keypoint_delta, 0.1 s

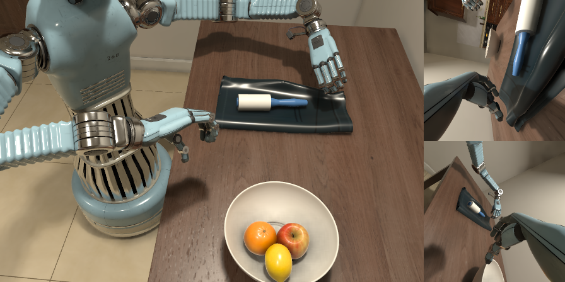R -41 626 498, 41 89 -21, 64 -12 76, 52, tips 16 55 128, 24 124 127, 7 123 127, -11 124 123, -28 127 106. L 374 740 841, 61 78 -15, 17 5 98, 45, tips 16 -58 127, 25 -120 127, 6 -120 127, -11 -121 122, -28 -124 106. Camera 824, 0 77 63, 100 0 0

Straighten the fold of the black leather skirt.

R500500500500500500500500500t500499500i500500500m500500500r500500500l500499500 L527522505500498498502500506t500501500i500500500m500500500r500501500l500500500
